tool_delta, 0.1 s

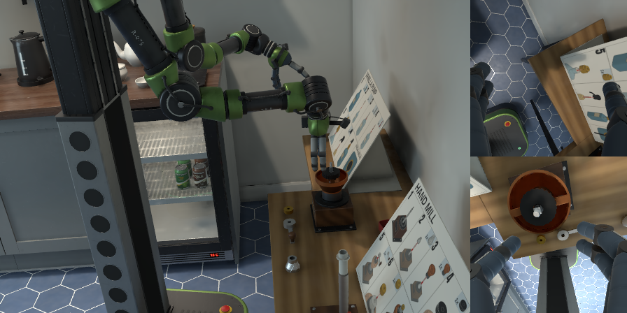R 164 769 1440, 0 100 -1, -18 -1 -98, 66, tips 0 -42 145, 12 41 147, -12 40 146. L 142 746 2017, 41 91 10, 79 -30 -54, 126, tips 0 75 145, 12 -74 147, -12 -74 147. Base. Camera 974, -5 45 89, 99 10 0

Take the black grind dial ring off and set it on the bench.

R528489492501499482501t500500500i500500500m500500500 L500500500 B500500500
